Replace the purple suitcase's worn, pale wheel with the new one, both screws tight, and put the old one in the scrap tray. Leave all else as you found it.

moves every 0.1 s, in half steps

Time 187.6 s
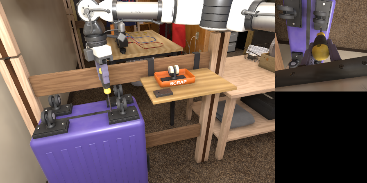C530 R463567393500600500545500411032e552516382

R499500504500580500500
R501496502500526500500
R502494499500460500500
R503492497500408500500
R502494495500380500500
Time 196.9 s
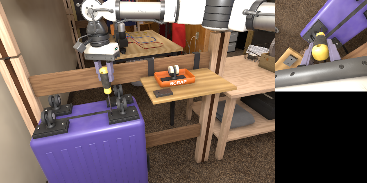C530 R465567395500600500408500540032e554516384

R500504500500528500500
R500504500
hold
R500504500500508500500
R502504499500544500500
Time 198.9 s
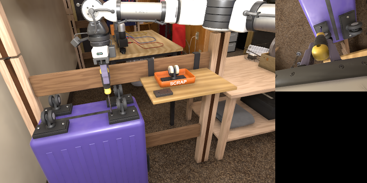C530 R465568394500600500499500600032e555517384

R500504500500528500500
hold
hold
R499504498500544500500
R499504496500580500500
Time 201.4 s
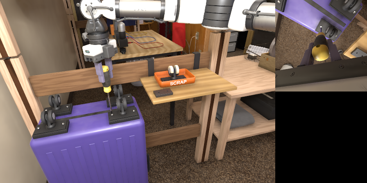C530 R465566393500600500556500583033e555516384

R502396506499498496500
R513394508498498494500
R546420516496492495500
R583456524496484495500e568466542
R618486535495476493500e612462558
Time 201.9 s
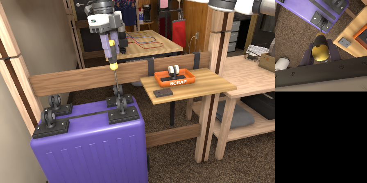C530 R476544397505600498549500587033e559504385

R638498536495472491500e626468557
R646504535495472491500e633468546
R646506535495472491500e635472535
R648504535497470491500
R649504532497470491500
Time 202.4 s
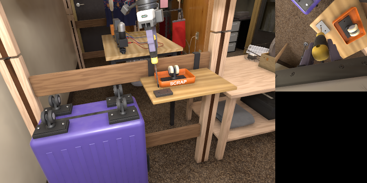C530 R513545405512599497525500597033e592497396

R649504532497470491500
R649504530497470491500
R648504528499470490500e626478485
R648504528499470490500e624468473
R650504528499470490500e621476466
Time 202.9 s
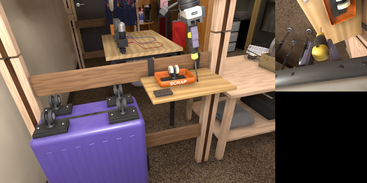C530 R550545413520598501499500600033e624493394

R645506525499472492500
R621522519499476492500
R587536512500480494500
R535546503499486498500
R490544495499490503500
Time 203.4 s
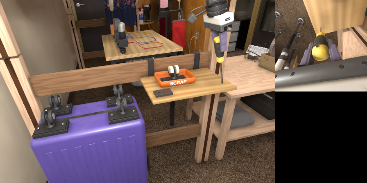C530 R572553416524597504481500598033e645495387

R449544488499496509500
R426550484496498514500
R417560482496500518500
R419562482496500518500
R428570483496500518500
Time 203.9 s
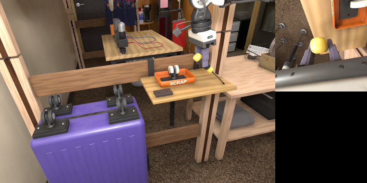C530 R554567412512599502479500598032e637504393

R438576486498500518500
R456568490497500516500
R469556492498500513500
R480548497497500510500
R484548497498500507500
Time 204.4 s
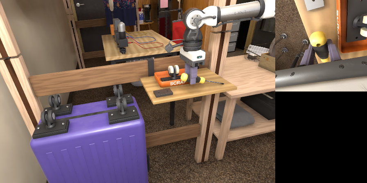C530 R544582410502600500479500598032e633515396

R489546498
R492542496
R496532499
R497520499
R498510501
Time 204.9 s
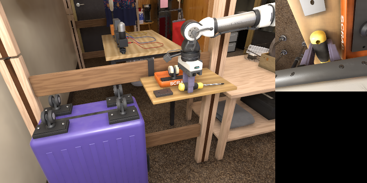C530 R543591410501600500479500598032e631520396

R500504500
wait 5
R500502500
hold
hold
R500502500501500502512
hold
hold
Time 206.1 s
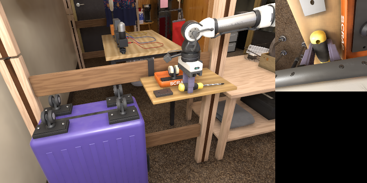C530 R543591410500600501479499598032e632520396

R500502500498500501500
hold
hold
hold
hold
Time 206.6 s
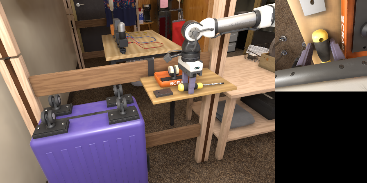C530 R543591410500600500479500598044e632520396

R502470499500500500512
R501438496
R504406486e505460496
R506394475
R508396468
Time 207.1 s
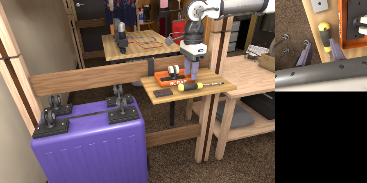C530 R544571406499600500479500598044e634513395

R508408463
R508432468
R507456476499500498500
R502480489
R501492496
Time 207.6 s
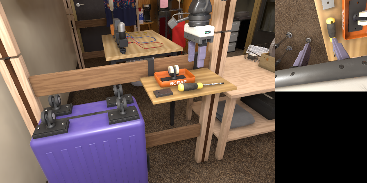C530 R545559400500600500479500598056e635504393

hold
hold
hold
hold
hold
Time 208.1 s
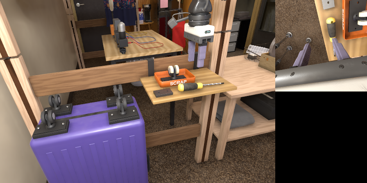C530 R545558400500600500479500598056e635504393

hold
hold
hold
hold
hold
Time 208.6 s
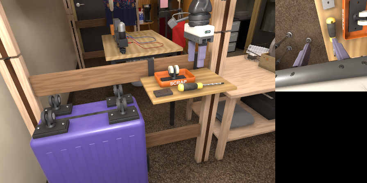C530 R545558400500600500479500598056e635504393

done
